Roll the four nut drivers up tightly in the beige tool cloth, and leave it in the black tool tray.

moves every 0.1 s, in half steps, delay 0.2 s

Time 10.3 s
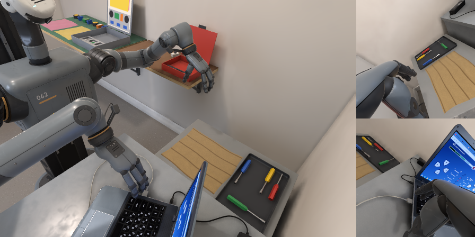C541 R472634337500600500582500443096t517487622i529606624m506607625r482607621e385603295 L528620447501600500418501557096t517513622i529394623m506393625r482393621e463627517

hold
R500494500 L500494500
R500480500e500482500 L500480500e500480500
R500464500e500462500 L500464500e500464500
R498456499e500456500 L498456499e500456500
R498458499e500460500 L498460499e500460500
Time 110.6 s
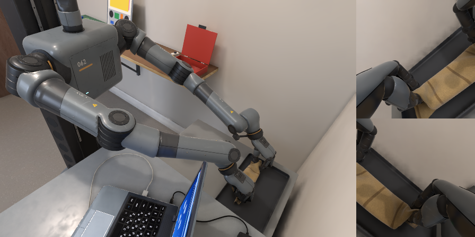C541 R571680348509599493580488441000t517536625i524553626m506552624r486543556e466601351 L602679384508599492429512569000t516463624i524446625m506448625r486457556e511614458

R502504499 Le496492486
hold
hold
hold
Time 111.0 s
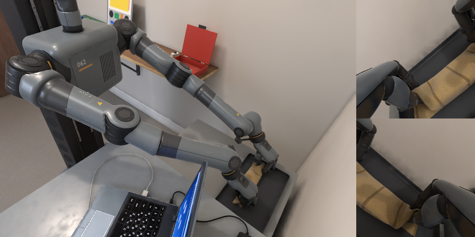C541 R573683346510599493580488441000t517536625i524552626m506552624r486543556e467603357 L603681383509599492429512569000t516463624i524446625m506448625r486457556e509609446

L500498500t502485495
R500498500t501509497i500499499m500502499r500499502 Lt501493498i500501499m500498499r500501502
Rt500493499i501513501m500515501r500499505 L500498500t500508499i501489500m500485500r500503506
R500496500t500481499i502523499m500518500r500496507 L500496500t500519499i502478499m500479500r500501507
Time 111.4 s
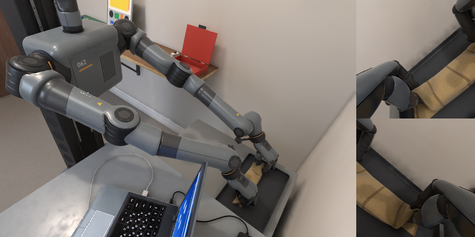C541 R573682346510599493580488441000t517536625i524553626m506552624r486542556e467603357 L604681383508599492429512569000t516463624i524446625m506448625r486457556e509609447

Rt500478499m500522500r500497507 Lt500522500i502479500m500482500r500501508e498508512
Rt500484500i501514499m500514500r500500506 L499498502t500515500m500486500
R500498500t500494500i501506499r500501504 Lm500493500e497506503
R500494500 L498496499e497508503
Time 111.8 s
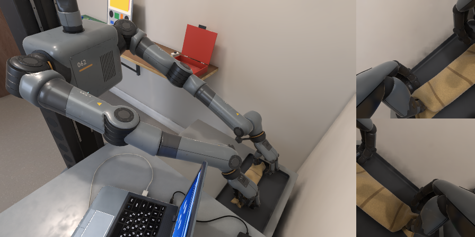C541 R573682346510599493580488441041t517517623i526575625m506575624r487539565e467602356 L603680383508599492429512569040t517482624i526425625m506427625r487459565e509610448

R500484500i500501500 L496486499e498516514
R498470499 L500472500e500516527
R498460501 L501458502
R495452503 L497452503
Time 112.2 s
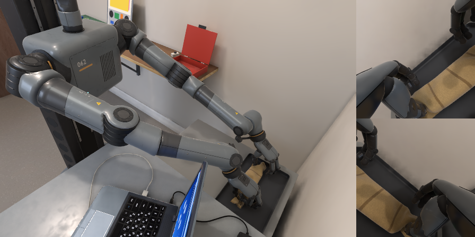C541 R573678346510599493580488441044t517516624i526577625m506577625r487540567e467600354 L603677383509599492429512569044t516484623i526423625m506423625r487459566e509613451

R486450512 L486452512
R472448523 L472450523
R453444538e476468442 L453444538
R434442551 L437440550
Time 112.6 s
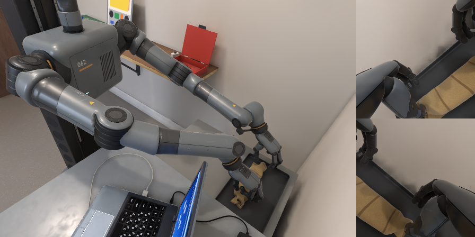C541 R570668349510599493580487441044t517516624i526577625m506577625r487540567e464594344 L600666385509599492429512569044t516484623i526423625m506423625r487459566e511618465

R428440558 L429440556
R431442556 L431442556
R442452545 L442452547
R458464533 L458466533
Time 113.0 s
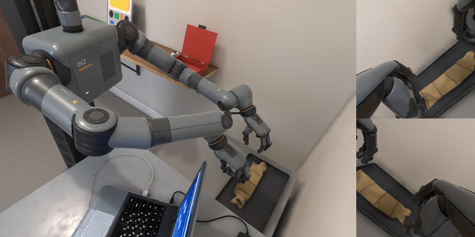C541 R558656359511599493580487441044t517516624i526577625m506577625r487540567e459587335 L588654396510599492429513569044t516484623i526423625m506423625r487459566e509623482

R478482518 L478484516
hold
L499502498
hold
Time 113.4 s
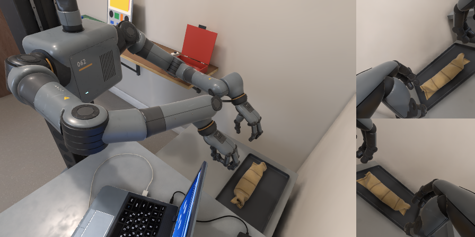C541 R550650365510599493580487441044t517516624i526577625m506577625r487540567e456582331 L580648402509599492429512569044t516484623i526423625m506423625r487459566e506625493

hold
hold
L500500500
hold
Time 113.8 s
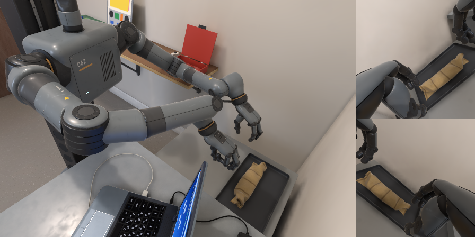C541 R550650365510599493580488441044t517516624i526577625m506577625r487540567e457582331 L580648402509599492429512569044t516484623i526423625m506423625r487459566e506625493

hold
hold
hold
hold
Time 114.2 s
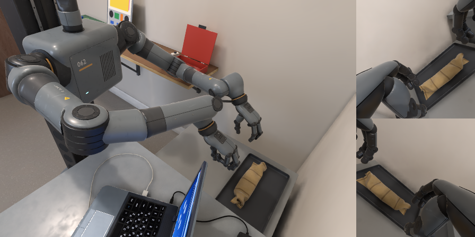C541 R550650365510599493580488441044t517516624i526577625m506577625r487540567e457582331 L580648402509599492429512569044t516484623i526423625m506423625r487459566e506625493

hold
hold
hold
hold
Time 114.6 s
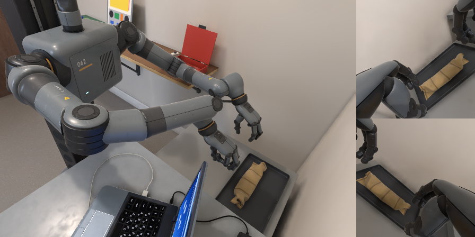C541 R551650365510599493580488441044t517516624i526577625m506577625r487540567e457582331 L580648402509599492429512569044t516484623i526423625m506423625r487459566e506625493

done
